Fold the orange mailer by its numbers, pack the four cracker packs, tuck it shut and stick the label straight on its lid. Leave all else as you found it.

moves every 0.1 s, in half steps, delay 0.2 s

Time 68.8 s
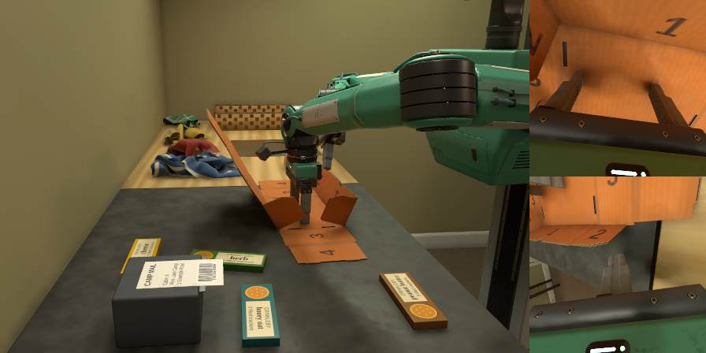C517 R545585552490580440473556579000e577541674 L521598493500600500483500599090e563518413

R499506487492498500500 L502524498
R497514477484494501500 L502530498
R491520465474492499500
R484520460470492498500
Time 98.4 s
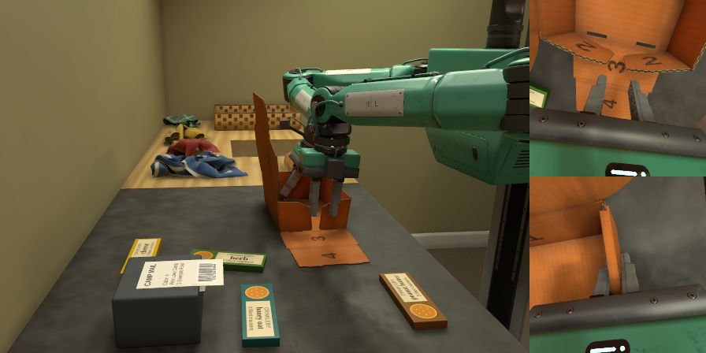C517 R513594523448585492484500599009e529534619 L530585461494600499598506517030e586517387

R498548502e500522500
R498550502e500524500
hold
R495548503
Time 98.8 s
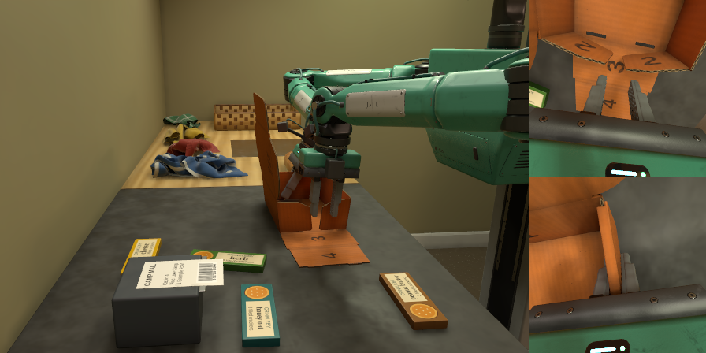C517 R514595523452587493484500599009e529534619 L531585461494600499598506517030e586517387

hold
R493544503
R493524503
R493502503
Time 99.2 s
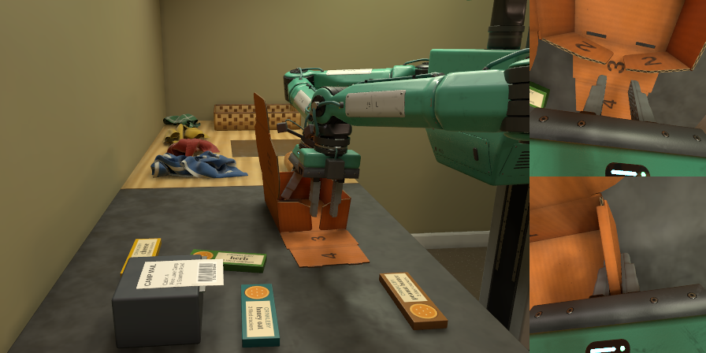C517 R514595523453588493484500599009e529534619 L531585461494600499598506517030e586518387

R494498501
R496500501
R500504502498500508500
R500504502
